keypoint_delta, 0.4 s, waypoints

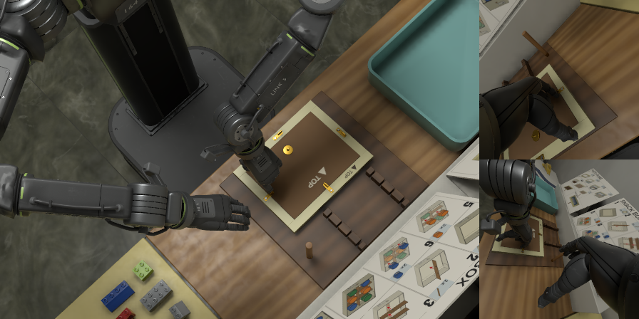R -168 1240 338, 0 100 0, 99 0 15, 81, tips 13 -10 103, 18 89 104, 3 90 105, -11 90 102, -24 88 86. L -109 1407 468, -18 97 19, -66 -26 70, 47, tips 13 2 105, 12 -79 106, 5 -36 62, -8 -34 55, -18 -33 50. Base. Camera 1457, -10 94 34, 99 10 0

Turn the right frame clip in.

R500500500500500502501501499 L499482500498498505505501499t500500500i500497500m500500500r500500500l500499499 B500500500
